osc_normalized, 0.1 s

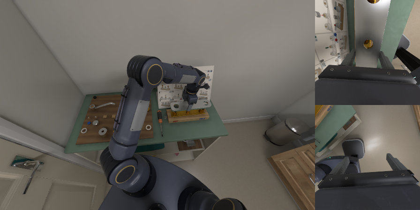R 332 -351 1286, 0 0 -100, 0 -100 0, 110. L 535 52 1010, -1 0 -100, -85 -53 0, 67. Base. Head 25 52. Camera 41 31 1583, 56 27 -79, 43 -90 0

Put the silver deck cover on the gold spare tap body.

[0.000, 0.000, 0.000, 0.000, 0.000, 0.000, -1.00, 0.008, 0.007, -0.019, 0.000, 0.000, 0.000, -0.05, 0.000, 0.000, 0.000, 0.000, 0.000]
